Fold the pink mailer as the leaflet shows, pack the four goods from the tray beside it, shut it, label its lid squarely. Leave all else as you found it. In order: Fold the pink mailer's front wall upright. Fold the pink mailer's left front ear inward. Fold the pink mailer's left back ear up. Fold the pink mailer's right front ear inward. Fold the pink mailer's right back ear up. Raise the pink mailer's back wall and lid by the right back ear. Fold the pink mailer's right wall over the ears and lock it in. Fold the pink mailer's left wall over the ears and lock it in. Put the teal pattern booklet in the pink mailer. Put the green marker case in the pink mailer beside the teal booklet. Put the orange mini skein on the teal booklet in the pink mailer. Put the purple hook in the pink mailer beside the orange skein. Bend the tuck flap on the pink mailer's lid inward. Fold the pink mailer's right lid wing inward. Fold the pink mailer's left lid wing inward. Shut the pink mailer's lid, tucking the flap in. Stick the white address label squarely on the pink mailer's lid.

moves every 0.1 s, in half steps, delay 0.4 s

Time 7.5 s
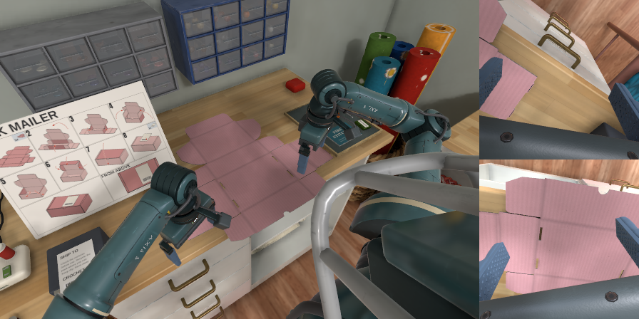C547 R542635373500600499443500418110e610612374 L468643318501600500443501418110e439597249

hold
B500500495
B500500483
B500500466
B500500450
B500500438
B500500430
B500500430
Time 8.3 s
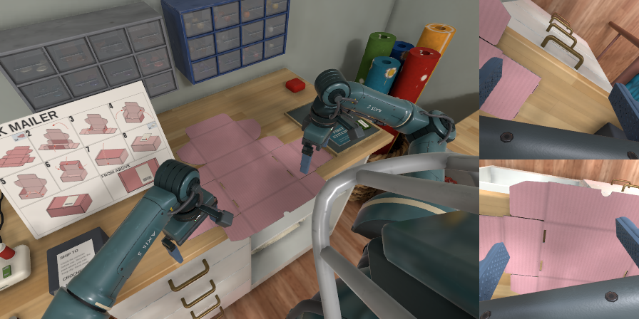C547 R548635373500600499439500421110e615612371 L471643321501600500439501421110e439597254

B500500432
B500500441
B500500453
B500500469
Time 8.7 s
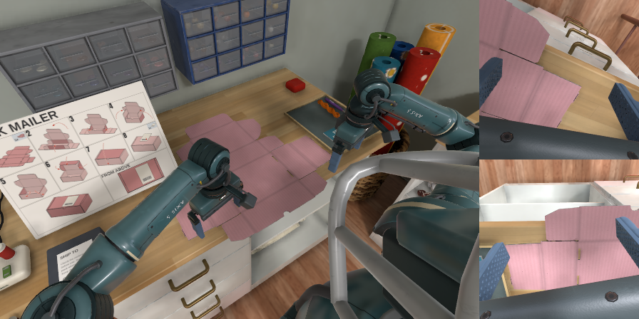C547 R571635371500600499425500434110e637612356 L486643335501600500425501434110e441597275

B500500486
hold
hold
hold
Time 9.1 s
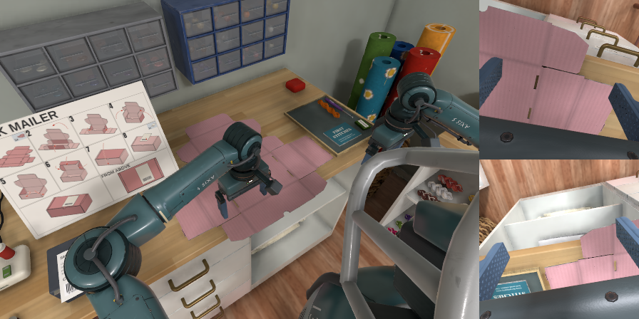C547 R588635367500600499416500446110e651612342 L498643343501600500416500446110e446597291

hold
hold
B501497500
B504492500
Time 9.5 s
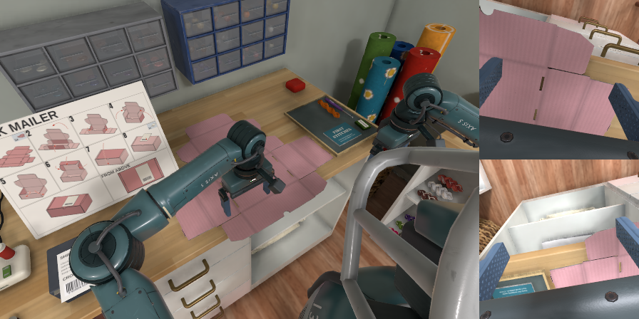C547 R588635366500600499416500446110e651612342 L498643344501600500416501446110e446597291

B508485500
B511478499
B513472499
B515468499
B516466500
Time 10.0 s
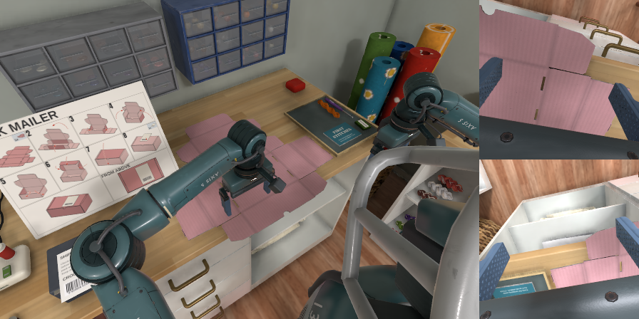C547 R589635368500600500416500446110e653612345 L499642345501600500416501446110e447597294

B516465500
B517465499
B516466499
B515468499
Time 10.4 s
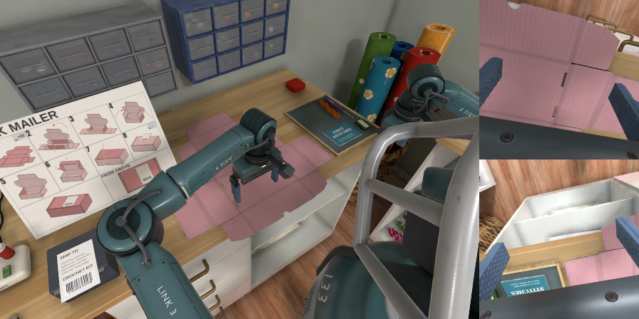C547 R597635379500600499416500446110e661612357 L507643357501600500416501446110e455597306

B513472500
B511478500
B508484500
B505490499
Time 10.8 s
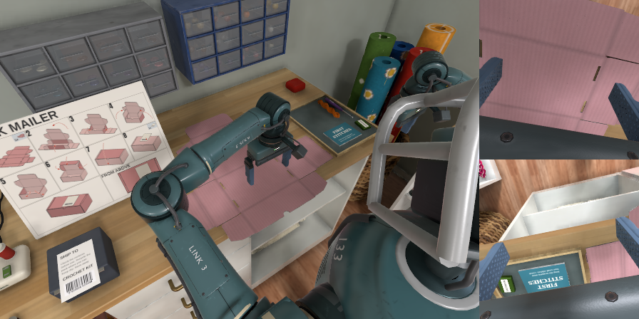C547 R605635393500600499416500446110e669612370 L515643371501600500416501447110e463597320

hold
hold
hold
hold
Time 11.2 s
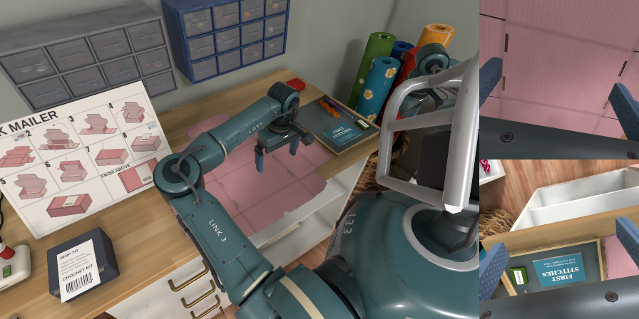C547 R610635402500600499416500446110e674612377 L521643379501600500415501447110e468597327

hold
R481528488487498518500 L498510488504484499460
R460558474475498537500 L493518477508468499460
R442580466468500551500 L490524467510456498460
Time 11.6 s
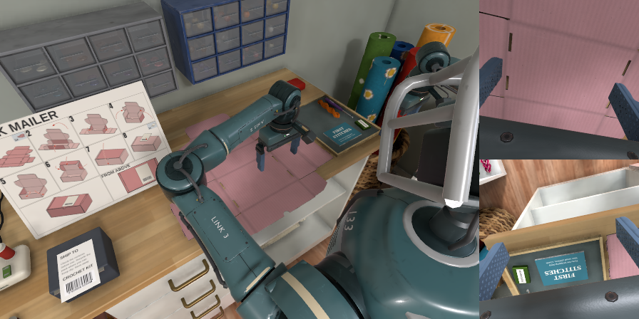C547 R611635402500600499416500446110e674612377 L521643379501600500415501447110e468597327

R428584467467502555500 L490526467512454498460
R404580478472502545500 L488530468511452496460
R386566492483500528500 L489528470511452496466
R380544504496500506500e435626599 L489524470510456498500
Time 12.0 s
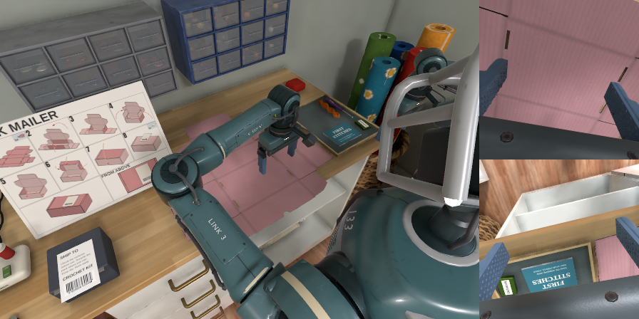C547 R606643398484598488418480447110e679601367 L520645377501600504424503435092e464598324

R387524517507502491500e406616602 L491522471508460499500
R382512523515502482500e373588605 L491522471509460496500
R374512524517500477500e346562601 L489524470509456496500
R366514525517500477500e327546584 L487526466510454498500
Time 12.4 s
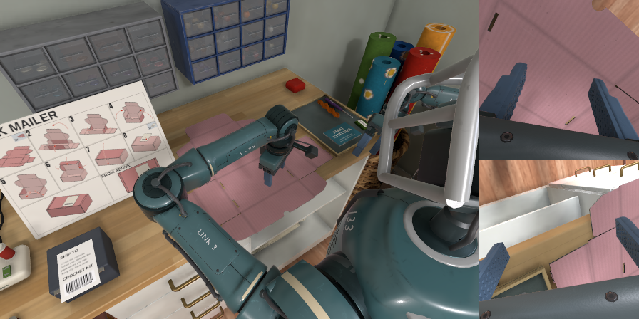C547 R585658395459587472427451453110e673616379 L518651370500599513451511414056e457600317

R362514526517500477500 L487526466510452498500
R362514524515500477500 L487528466512452498500
R364514523515500477500 L487528466512452498500
R369514521515500477500e343468508 L489526466512452498500
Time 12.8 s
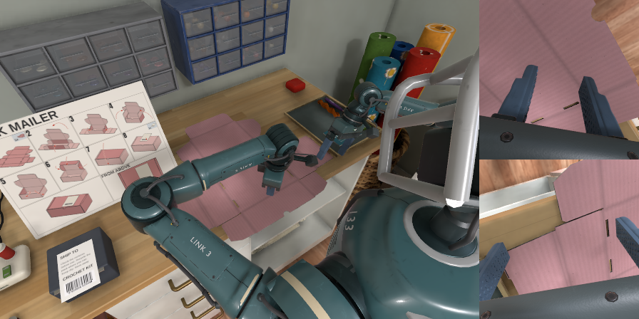C547 R560661399472594481421467449110e642631399 L516656364497598519479518404044e454601313

R382514521514500480500e355454495 L487524466510454498500
R410526517511500485500 L487528466510454498500
R444550510507500491500 L489536464512454498500
R474566505 L491544471509462496500
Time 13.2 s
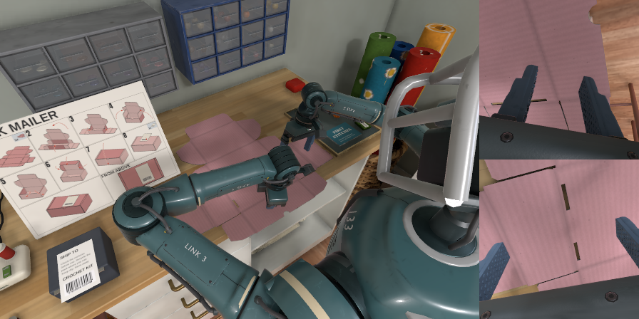C547 R531664405490599492417487446110e605629405 L513662356491596525514526405044e451603310

R494566502 L496550482506476498500
R500556500 L497548493502488499500
R500544500 L499542496e502520506
R500528500 L500528500
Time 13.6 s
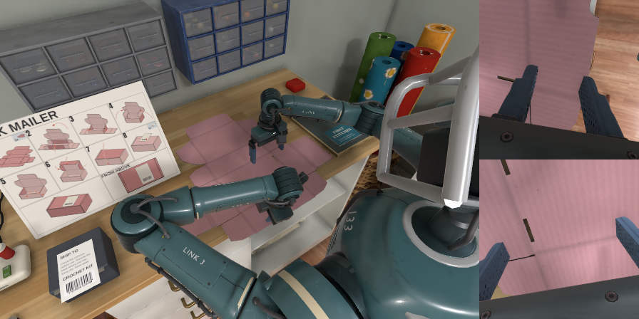C547 R515671408501600500416501446110e589627402 L510668349483594529544533417044e449608308

R500530500 L499516503
hold
hold
hold
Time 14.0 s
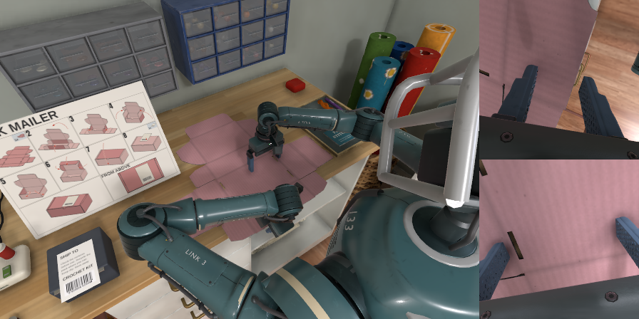C547 R514679408500600501416501446110e589630402 L510678347482594529551534421044e450613309

hold
hold
L496500506
hold
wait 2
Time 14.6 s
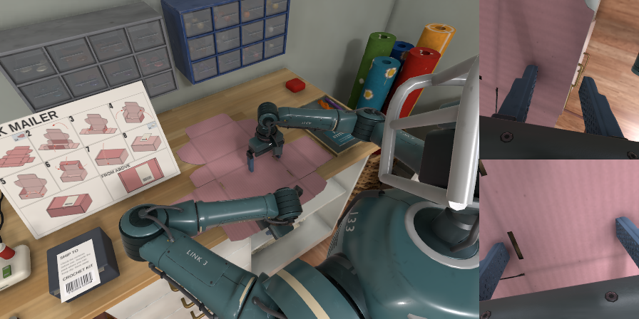C547 R514679408500600501416501446110e589630402 L510679347482594529551534421044e450614309

R500532500 L490504512
R500534500 L482504522
L486490520
L492472514
